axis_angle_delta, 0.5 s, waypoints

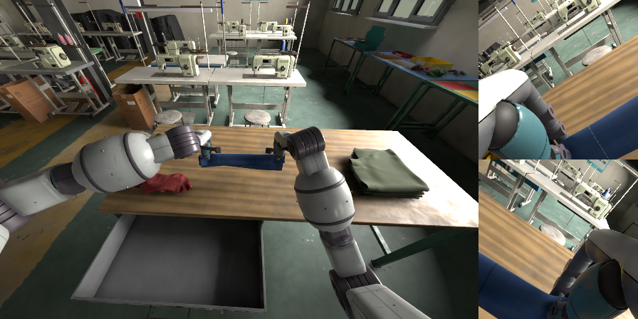R 701 -169 983, 20 0 -98, 98 -2 20, 0, tips 20 47 153, 28 67 154, 6 68 154. L 708 141 985, 21 0 -98, -98 1 -21, 0, tips 22 -42 153, 30 -63 155, 7 -62 154. Base. Head 0 45. Camera 184 0 1471, 71 0 -71, 0 -100 0

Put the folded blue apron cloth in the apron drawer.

right position: -6.2 0.1 0.6; rotation: -0.15 0.98 -0.14 2.0; thumb: 0.6 3.7 -1.8; index: 0.1 -2.2 -1.0; middle: 0.0 -1.1 -0.5
left position: -6.1 0.2 0.4; rotation: 0.17 0.95 -0.25 1.9; thumb: 0.5 -3.9 -1.7; index: -0.1 2.7 -1.3; middle: 0.0 1.3 -0.7
base: 0.0 0.0 0.0
